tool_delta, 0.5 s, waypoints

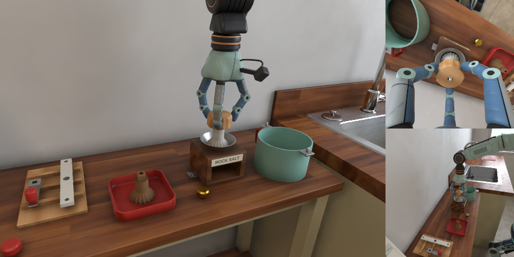R 69 236 576, 0 100 0, -95 0 -30, 49, tips 0 -32 146, 29 16 146, -28 16 146. Base. Camera 381, 1 42 91, 100 -3 0

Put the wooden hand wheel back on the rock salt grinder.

R500500507500500500499t500498500i501500500m499501500 B500500500
